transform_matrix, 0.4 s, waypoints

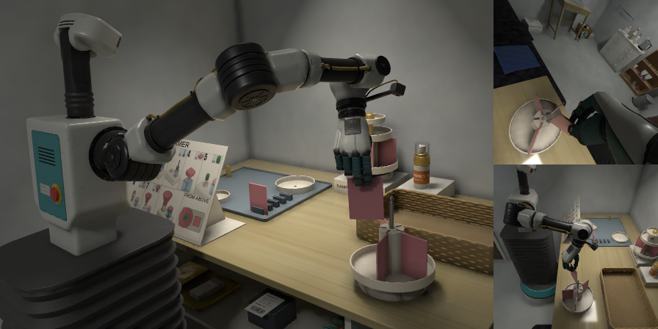R 371 -558 1055, 16 0 -99, -87 -47 -14, 0, tips 16 40 124, 22 55 123, 4 54 121, -10 40 66, -22 39 60. Base. Camera -504 -1047 1399, 69 67 -28, 67 -74 -9
matrix: 0.466 -0.870 0.163 0.371 -0.882 -0.472 0.002 -0.558 0.075 -0.144 -0.987 1.055; gripper: 0.000; thumb: 0.016 0.040 0.124; index: 0.022 0.055 0.123; middle: 0.004 0.054 0.121; ring: -0.010 0.040 0.066; little: -0.022 0.039 0.060
base: 0.000 0.000 0.000

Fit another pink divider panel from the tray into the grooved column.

matrix: 0.466 -0.870 0.164 0.371 -0.882 -0.472 0.003 -0.561 0.074 -0.146 -0.987 0.989; thumb: 0.017 0.055 0.119; index: 0.021 0.048 0.120; middle: 0.004 0.049 0.119; little: -0.021 0.039 0.059
